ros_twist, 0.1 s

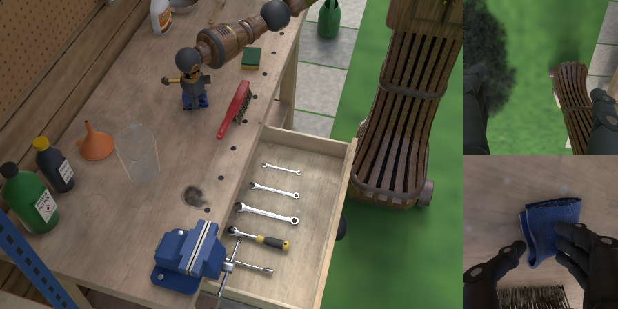R 473 -707 203, -27 -10 -96, -89 -36 29, 37, tips 0 -28 145, 23 26 147, 0 27 146, -23 26 147. L 436 370 454, 0 0 -100, 0 -100 0, 126, tips 0 76 145, 23 -74 147, 0 -74 147, -23 -74 147. Camera 1517 -176 1350, -58 -23 -78, -32 95 -5

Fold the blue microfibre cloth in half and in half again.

right_twist: {linear: {x: 0.005, y: 0.001, z: 0.011}, angular: {x: 0.03, y: -0.04, z: 0.00}}
right_gripper: {position: 0.037}
right_thumb: {thumb_x: 0.000, thumb_y: 0.000, thumb_z: 0.000}
right_index: {index_x: 0.000, index_y: 0.000, index_z: 0.000}
right_middle: {middle_x: 0.000, middle_y: 0.000, middle_z: 0.000}
right_ring: {ring_x: 0.000, ring_y: 0.000, ring_z: 0.000}
left_twist: {linear: {x: 0.000, y: 0.000, z: 0.000}, angular: {x: 0.00, y: 0.00, z: 0.00}}
left_gripper: {position: 0.126}
left_thumb: {thumb_x: 0.000, thumb_y: 0.000, thumb_z: 0.000}
left_index: {index_x: 0.000, index_y: 0.000, index_z: 0.000}
left_middle: {middle_x: 0.000, middle_y: 0.000, middle_z: 0.000}
left_ring: {ring_x: 0.000, ring_y: 0.000, ring_z: 0.000}
